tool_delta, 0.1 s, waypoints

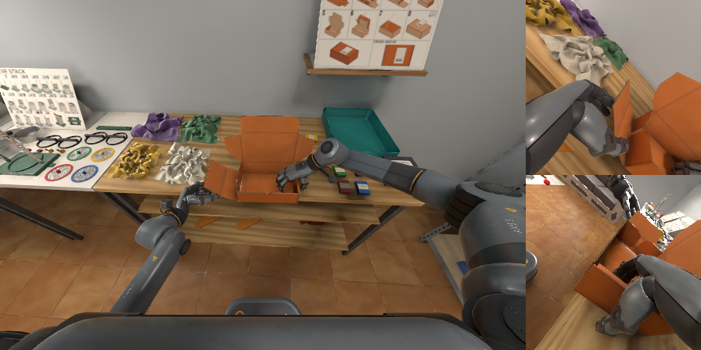R 118 581 420, -4 100 1, -100 -4 2, 68, tips 17 5 123, 27 88 124, 6 89 124, -16 89 121. L -191 531 369, 82 28 50, 56 -24 -79, 52, tips 17 -12 124, 27 -81 125, 6 -81 125, -16 -81 121. Base. Head 0 50. Camera 1398, 0 76 64, 100 0 0

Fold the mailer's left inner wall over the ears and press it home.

R501498513502502499503t500500500i500500500m500505502r500500500 L529508513480481556501t500500500i500500500m500500500r500500500 B500500500 E503500
